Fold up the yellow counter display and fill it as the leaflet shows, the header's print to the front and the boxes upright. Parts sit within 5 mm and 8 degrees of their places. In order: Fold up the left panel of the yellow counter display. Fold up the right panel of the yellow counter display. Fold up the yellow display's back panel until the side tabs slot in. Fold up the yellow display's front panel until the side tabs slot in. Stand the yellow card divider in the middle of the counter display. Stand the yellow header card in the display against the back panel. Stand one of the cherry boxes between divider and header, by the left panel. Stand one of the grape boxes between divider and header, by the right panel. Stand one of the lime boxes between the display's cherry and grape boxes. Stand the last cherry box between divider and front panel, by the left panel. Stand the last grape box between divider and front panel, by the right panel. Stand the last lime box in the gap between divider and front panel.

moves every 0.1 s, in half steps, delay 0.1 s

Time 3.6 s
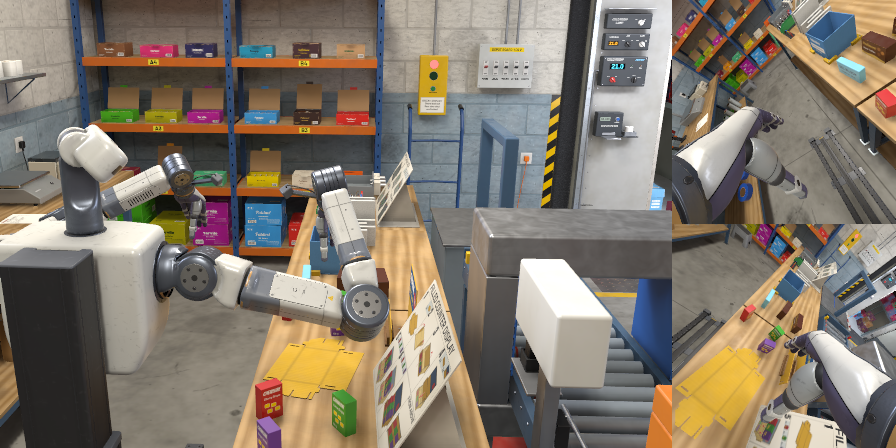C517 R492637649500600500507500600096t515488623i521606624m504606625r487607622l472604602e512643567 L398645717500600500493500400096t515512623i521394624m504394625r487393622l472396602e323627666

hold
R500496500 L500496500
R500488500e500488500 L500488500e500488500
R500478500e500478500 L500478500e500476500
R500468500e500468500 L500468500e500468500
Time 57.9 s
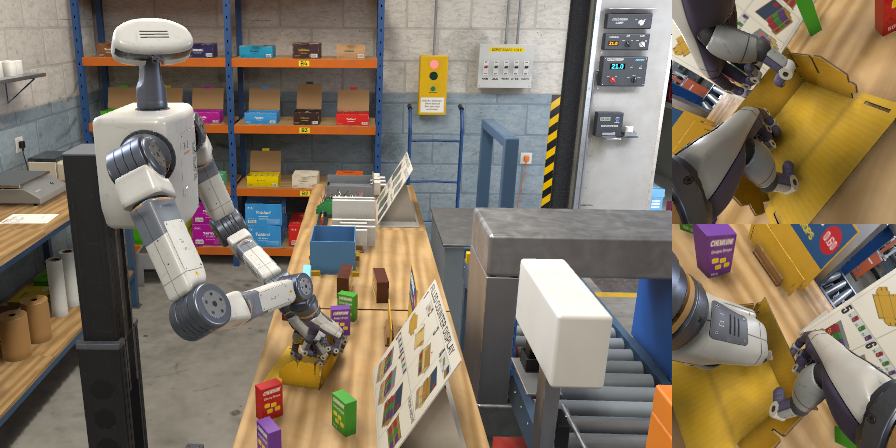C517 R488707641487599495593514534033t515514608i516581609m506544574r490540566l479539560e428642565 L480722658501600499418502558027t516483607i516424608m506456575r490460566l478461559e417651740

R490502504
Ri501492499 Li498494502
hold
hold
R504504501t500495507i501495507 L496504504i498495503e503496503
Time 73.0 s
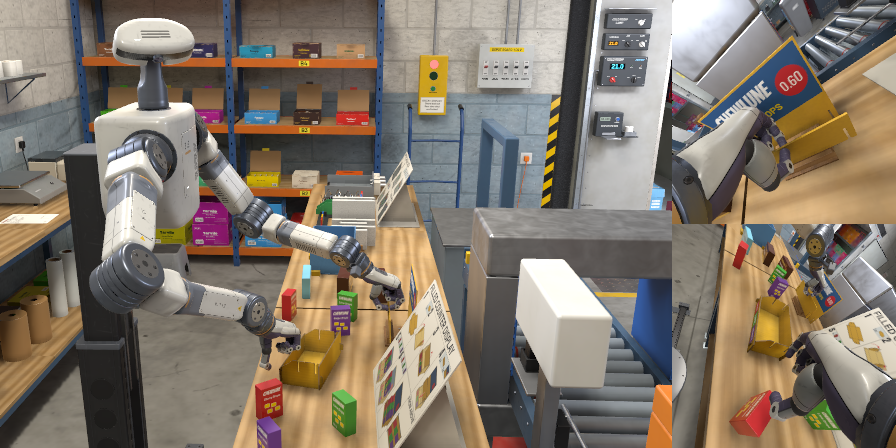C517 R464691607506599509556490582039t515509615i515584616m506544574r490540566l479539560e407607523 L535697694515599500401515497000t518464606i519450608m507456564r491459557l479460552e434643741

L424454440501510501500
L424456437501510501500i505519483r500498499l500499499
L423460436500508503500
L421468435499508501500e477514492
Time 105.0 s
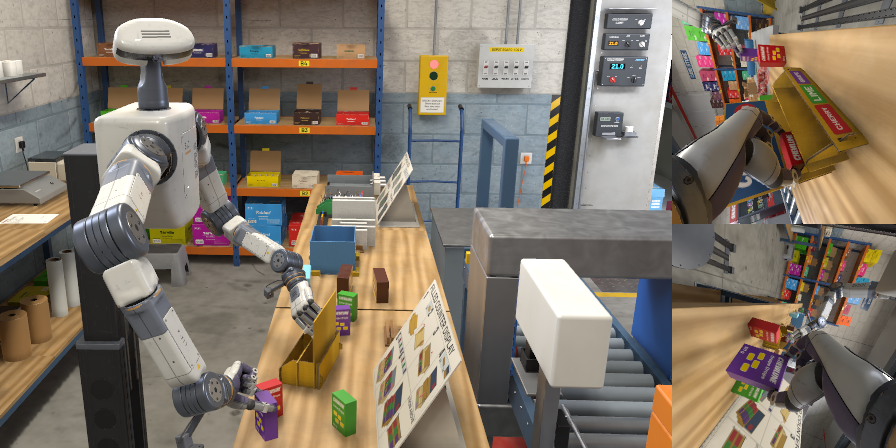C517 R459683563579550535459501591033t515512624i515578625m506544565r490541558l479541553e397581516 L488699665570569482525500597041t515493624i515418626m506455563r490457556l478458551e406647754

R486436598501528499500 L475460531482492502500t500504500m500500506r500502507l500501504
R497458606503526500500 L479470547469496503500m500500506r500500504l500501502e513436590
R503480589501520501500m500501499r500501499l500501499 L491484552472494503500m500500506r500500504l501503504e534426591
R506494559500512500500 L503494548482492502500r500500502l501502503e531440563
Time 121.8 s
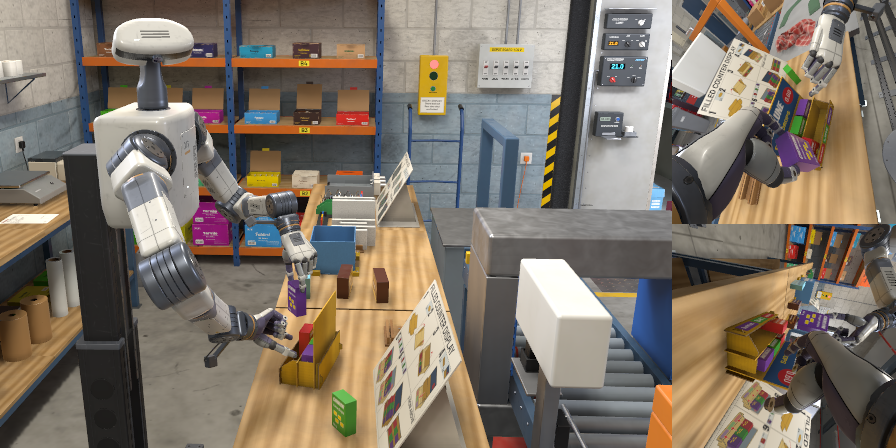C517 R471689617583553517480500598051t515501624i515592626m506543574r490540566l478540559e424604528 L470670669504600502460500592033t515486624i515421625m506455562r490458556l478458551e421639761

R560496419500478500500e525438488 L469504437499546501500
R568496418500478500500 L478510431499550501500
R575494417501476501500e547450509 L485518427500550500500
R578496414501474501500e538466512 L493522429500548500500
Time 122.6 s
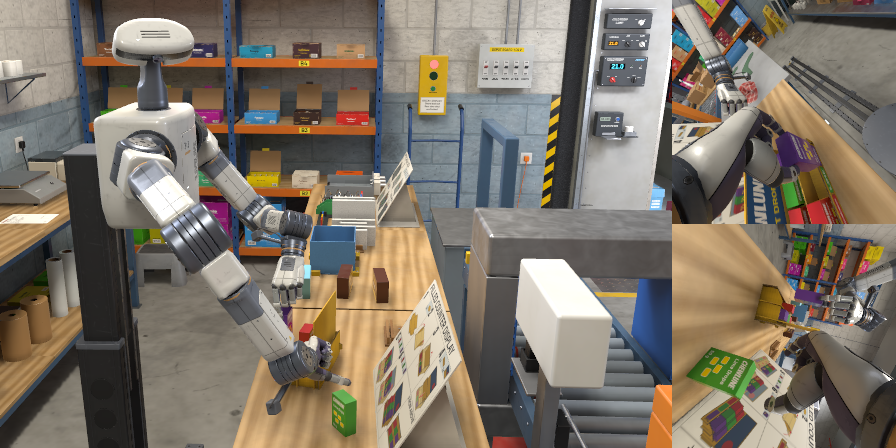C517 R500688583572553544448500585051t515501624i515592626m506543574r490540566l479539560e438592531 L466677642503600500523500597033t515486624i515421625m506455562r490458556l478458551e440640738

R513536487500498500500e503540514 L531518483
R503526497e500530508 L521512490
R501510499e496514501 L510504496
Re496504499
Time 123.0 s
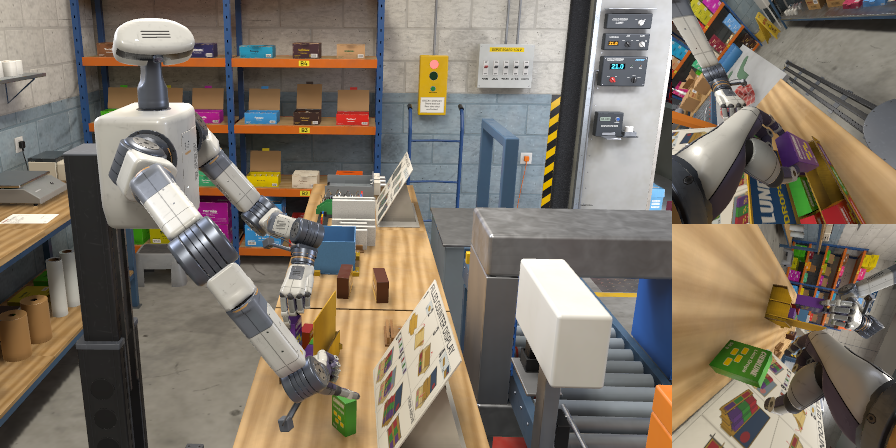C517 R502693582572553545447500585051t515501624i515592626m506543574r490540566l479539560e438598533 L471680639503600500525499597033t515486624i515421625m506455562r490458556l478458551e443640734

hold
hold
R500504500t500502500 L499504501
R500516500t500506500i500496500 L497518500499502499500
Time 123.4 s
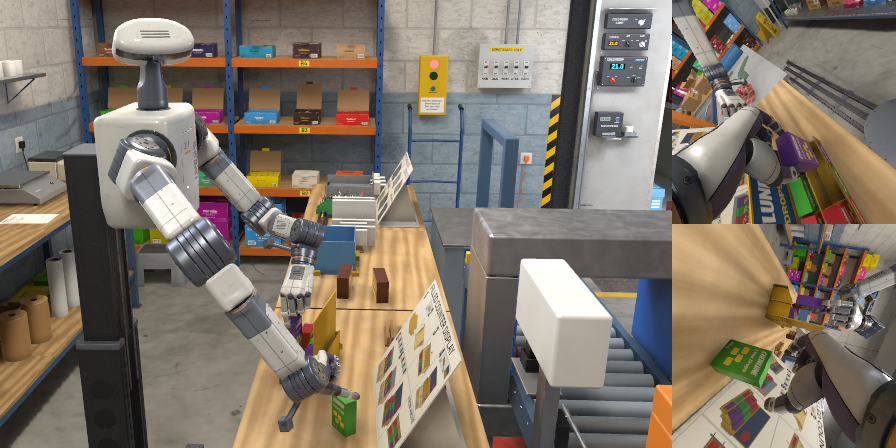C517 R502694582572553545447500585051t515502624i515592626m506543574r490540566l479539560e438598533 L471680639504600500525500597033t515486624i515421625m506455562r490458556l478458551e443640735

R500530500 L497536500
R501532499t500505500i500496500 L500548500
R500528500t500505500i500496500 L501554499
R500516500t500505500i500496500 L500554497
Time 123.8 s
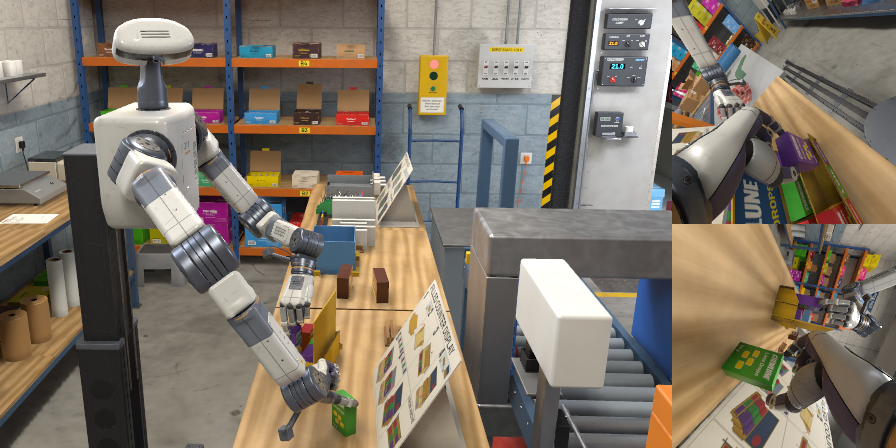C517 R502700581572553545447500585042t515508624i515587625m506543574r490540566l479539560e439603536 L471690639504600499526500597033t515486624i515421625m506455562r490458556l478458551e440642734

Ri500496500 L500548497501500499500
R501500499t500504500i500496500 L499540499
Rt500503500i500495500 L499530499
Rt500503500i500495500 L500516500
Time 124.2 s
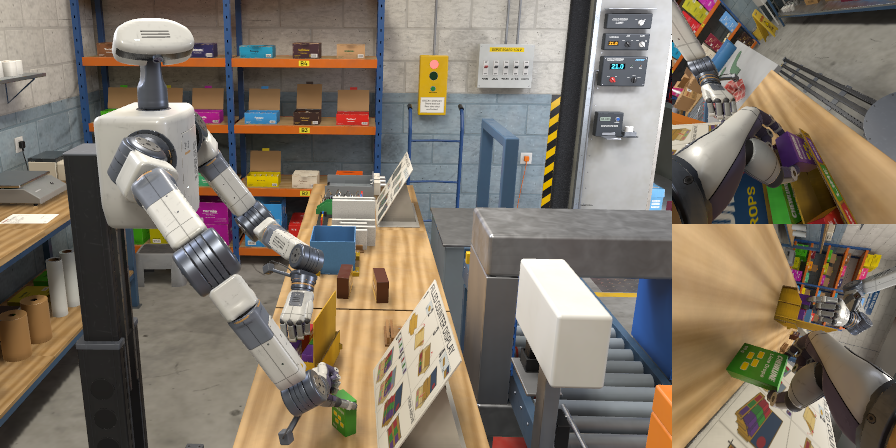C517 R502701581572553545447500585035t515513624i515583626m506543574r490540566l479539560e439604536 L470699639504600500526499597033t515486624i515421625m506455562r490458556l478458551e438644732

Rt500503500i501500500
Rt500502500i500497500
Rt501507499i501493499m500500497r500500497l500500498
Rt501507499i501491499
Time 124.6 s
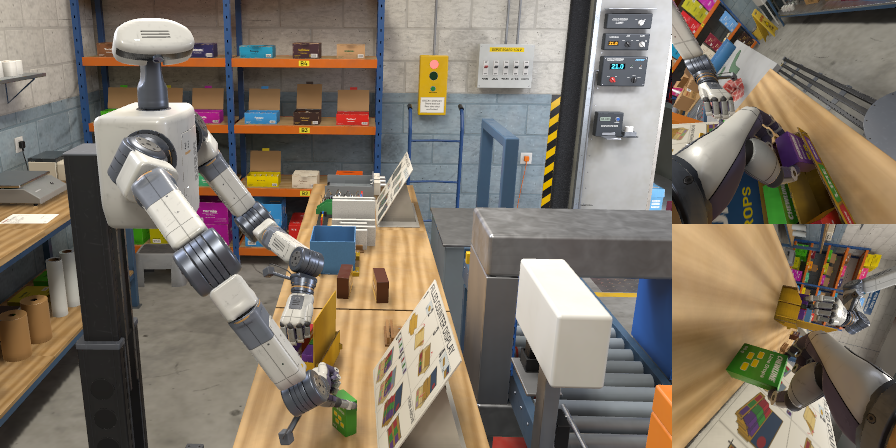C517 R502701581572553545447500585034t515514624i515581625m506543574r490540566l479539559e439604536 L471700639505600500526499597033t515486624i515421625m506455562r490458556l478458551e438644732

Rt501509499i501490499m500500497r500500497l501500497
Rt500509499m500500497r500500497l501501497
Rm500500497r500500497
Rm500500497r500500497l500500498 Lt500494500i501507500r500499500
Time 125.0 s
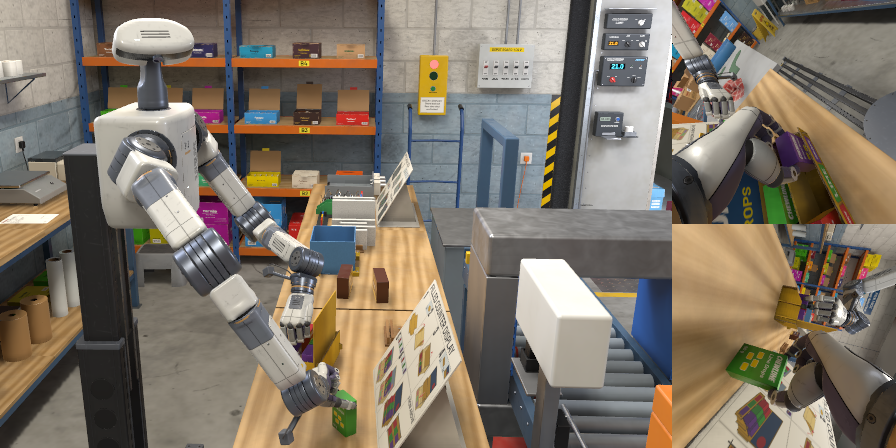C517 R502701581572553545447500585033t515514624i515580625m506543569r490540561l479540556e439604536 L471700639505600500526499597033t515486624i515421625m506455562r490458556l478458551e438644732

Rm500500497r500500497l500500498 Lt500498500i500502500
Lt500501500i500499500r500501500
Rm500500497r500501497l500501498 Lt500503500i500497500r500501500
Lt500505500i500495500
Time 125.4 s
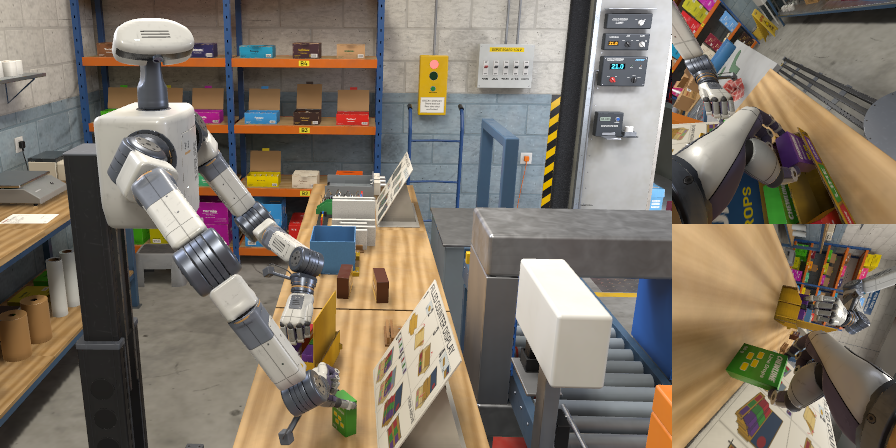C517 R502701581572553545447500585033t515514624i515580625m506544566r491540559l479540553e439604536 L471700639505600500526499597036t515488624i515419625m506455562r490458556l478458551e438644732

Lt500510500i500490500m500501505r500501504l500501501
Rm500501498r499501499l500501498 Lt500508500i500492500m500501506l501502505
Lt500505500m500499507r500501507l500501504
R499494501 Lt500501500m500500506l500501503
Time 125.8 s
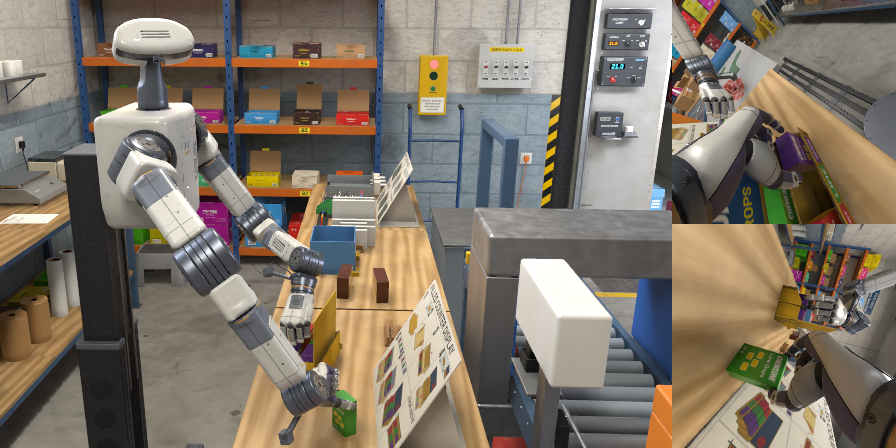C517 R502701581572553545447500585033t515514624i515580625m506544563r490542557l478541551e439604536 L471699639505600500526499597049t515497624i515410626m506456568r491459561l479460555e438644732

R494470506m500501499r500501499l500501499 Lm500500506r500500504l500500502
R485444513500504500500 L497496500
R455438535500514500500 L489476503r499500502l500500502
R427442558500524500500 L479456507
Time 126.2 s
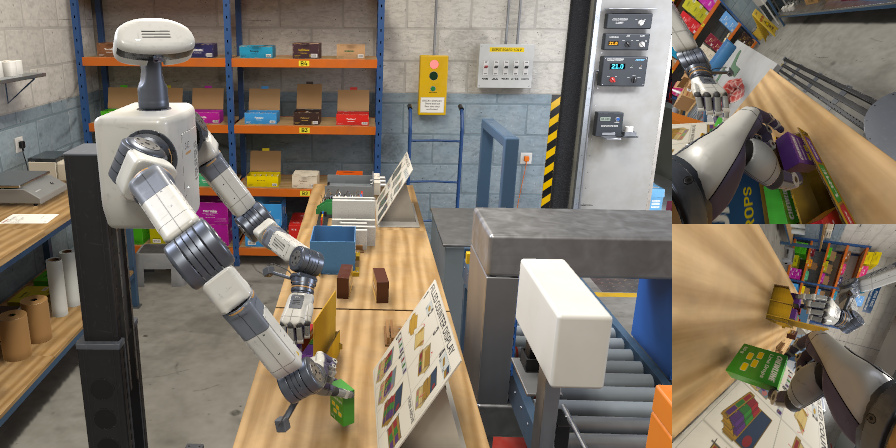C517 R498692585574553541451500587033t515514624i515580625m506545563r490542556l478542551e433596529 L470698639504600499526499597049t515497624i515410626m506456574r490459565l478460557e438644733

R412446570500530500500 L479450533l500500502
R410448575501530499500 L488458561
R426458565501524499500 L499474564
R450472546500516500500 L508486549
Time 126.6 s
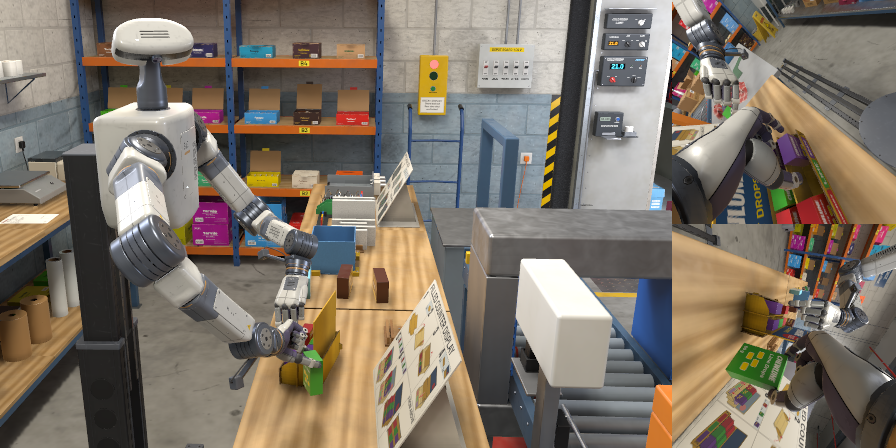C517 R480681599581553524471500596033t515514624i515580625m506545563r490542556l478542550e414594521 L467689649505600499526499597049t515497624i515410626m506456574r490460566l478460559e436641743

R464480537501514501500e465514496 L513492541
R465482533503514500500e462516496 L516494538l501501501
R467480534501512499500 L513492538
R474484536499510499500 L510490535
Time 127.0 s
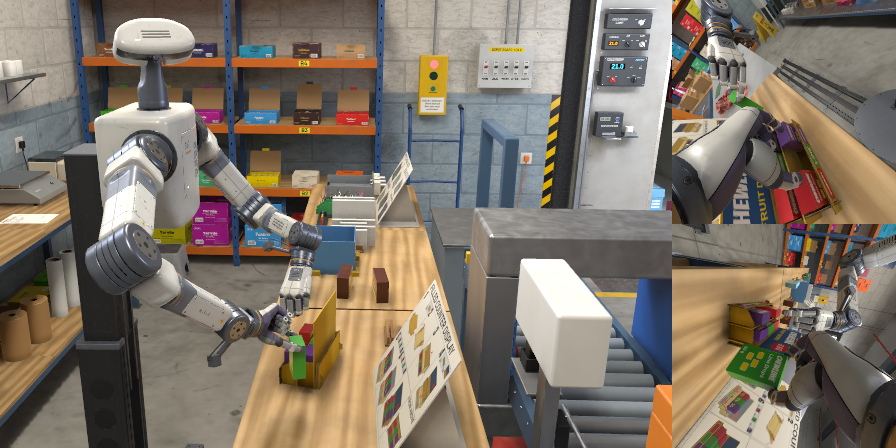C517 R473677606583553516481500598033t515514624i515580625m506545563r490542556l478542550e405598520 L470687658505600499526499597049t515497624i515410626m506456574r490460566l479461560e435638750

R481488540500510500500 L509492534
R486492540501512499500 L512494531
R488492538500512500500e521518510 L513494530
R486494537500512500500e530516510 L510494530
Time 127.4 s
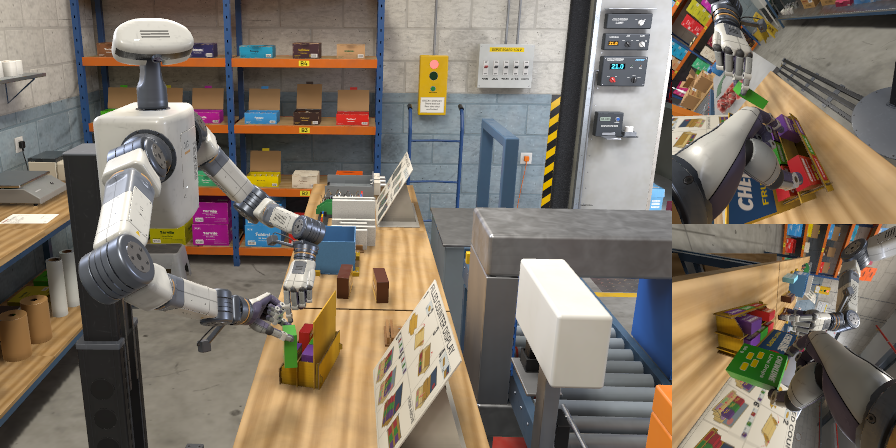C517 R469674614584553509489499599033t515514624i515580625m506545563r490542556l478542550e406603522 L472685665505600499526499597049t515497624i515410626m506456574r490460566l479461560e435636755

R486492545499514499500e536528518 L509492537
R491494581499520499500 L516486561
R497498615500528500500e577604578 L525482583
R502502627499530501500e585618608 L530482593
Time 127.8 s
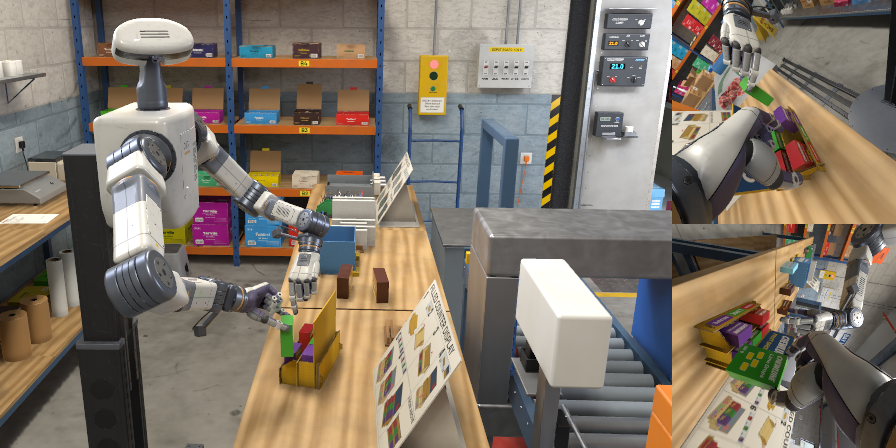C517 R467673629585553497504499600033t515514624i515580625m506545563r490542556l478542550e417616531 L475682677505600500526499597049t515497624i515410626m506456574r490460566l479461560e432631763

R504502622499530501500e572612623 L531482592
R508502603500528500500e561590624 L525482580
R511504580500524500500e547564610 L519484566
R525510544 L515488551
